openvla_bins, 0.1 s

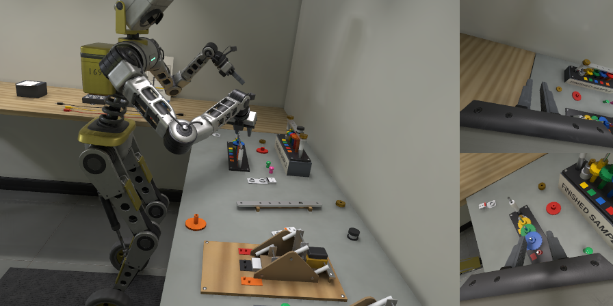R 54 -85 1357, 11 48 87, 95 20 -23, 41. L 57 -347 1636, 72 63 30, 6 38 -92, 17. Base. Camera 535, 10 -92 -37

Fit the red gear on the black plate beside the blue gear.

140 128 139 130 137 130 94 128 128 128 128 128 128 39 128 128 128
